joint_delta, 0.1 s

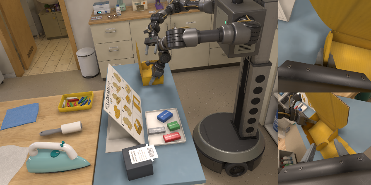R joints 81 51 -92 101 -34 14 -97, 571 -171 111, 21 76 -62, 89 -41 -21, 60. L joints 95 8 -119 96 -61 -27 -1, 595 86 20, 49 1 -87, 3 -100 0, 9. Torso joints 706. Base. Camera 601 1461 882, 5 -83 -56, -99 2 -11

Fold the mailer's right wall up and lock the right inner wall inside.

R570491484525356423662500 L495498495500505481504491 B500500500
